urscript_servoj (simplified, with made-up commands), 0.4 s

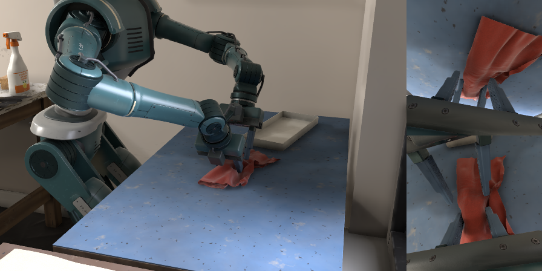R joints 62 73 -87 112 -75 41 -52, 407 -219 19, 17 61 -77, 97 -26 1, 43. L joints 73 -2 -88 73 87 -66 -31, 415 -175 36, -11 -41 -91, 97 -25 -1, 56. Torso joints 318. Base. Camera 502 -1341 475, -13 94 -32, 99 15 1
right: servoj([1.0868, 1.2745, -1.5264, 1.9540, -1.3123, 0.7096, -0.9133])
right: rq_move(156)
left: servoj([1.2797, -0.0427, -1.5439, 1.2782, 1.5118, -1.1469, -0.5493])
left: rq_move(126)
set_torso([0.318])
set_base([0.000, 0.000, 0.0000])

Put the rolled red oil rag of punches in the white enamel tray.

right: servoj([1.0868, 1.2741, -1.5264, 1.9534, -1.3116, 0.7101, -0.9145])
right: rq_move(175)
left: servoj([1.2539, -0.0502, -1.5674, 1.2450, 1.5042, -1.1170, -0.5749])
left: rq_move(140)
set_base([0.000, 0.000, -0.0002])
